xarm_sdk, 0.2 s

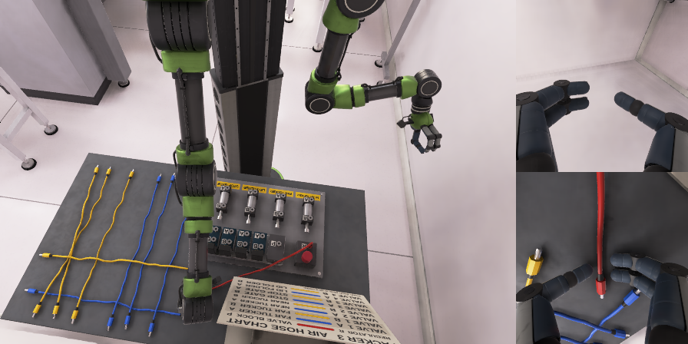R 485 -408 2, 0 0 -100, 100 8 0, 22, tips 0 -20 129, 12 19 131, -12 18 131. L 384 479 244, 87 -17 -47, -44 21 -88, 31, tips 0 24 129, 12 -24 130, -12 -24 130. Base. Camera 686 -305 1073, -46 21 -86, 38 92 2
right.set_servo_cartesian([485.3, -408.1, 1.8, 179.8, 0.0, 94.7])
right.set_gripper_position(146)
right.move_thumb(0.0, -20.2, 129.2)
right.move_index(11.5, 18.8, 130.6)
right.move_middle(-11.5, 18.3, 130.6)
left.set_servo_cartesian([384.3, 478.5, 244.2, -118.3, 6.3, -104.3])
left.set_gripper_position(207)
left.move_thumb(0.0, 24.2, 129.4)
left.move_index(11.5, -23.5, 130.1)
left.move_middle(-11.5, -23.5, 130.1)
base.move(0.0, 0.0, 0.0)

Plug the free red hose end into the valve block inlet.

right.set_servo_cartesian([485.5, -407.2, -0.4, 179.8, 0.0, 94.7])
right.set_gripper_position(119)
right.move_thumb(0.0, -16.2, 129.2)
right.move_index(11.5, 14.8, 130.5)
right.move_middle(-11.5, 14.3, 130.6)
left.set_servo_cartesian([384.3, 478.6, 244.2, -118.2, 6.3, -104.2])
left.set_gripper_position(210)
left.move_thumb(0.0, 24.4, 129.5)
left.move_index(11.5, -23.8, 130.3)
left.move_middle(-11.5, -23.8, 130.3)
